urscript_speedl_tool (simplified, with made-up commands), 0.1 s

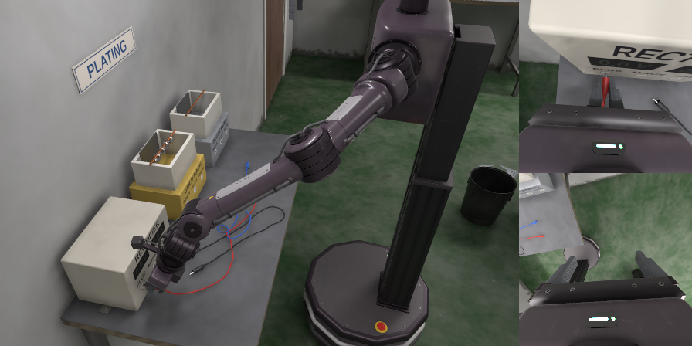R 133 478 1589, 0 100 0, 32 0 95, 110. L -283 870 640, -48 87 11, 22 0 97, 12. Base. Camera 925, -1 62 78, 100 1 0

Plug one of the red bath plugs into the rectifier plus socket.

right: speedl(in_tool([-0.004, 0.002, -0.001, 0.00, 0.00, 0.00]), a=5)
right: rq_move(0)
left: speedl(in_tool([0.051, -0.003, 0.015, 0.00, 0.00, 0.00]), a=5)
left: rq_move(255)
set_base([0.000, 0.000, 0.00])
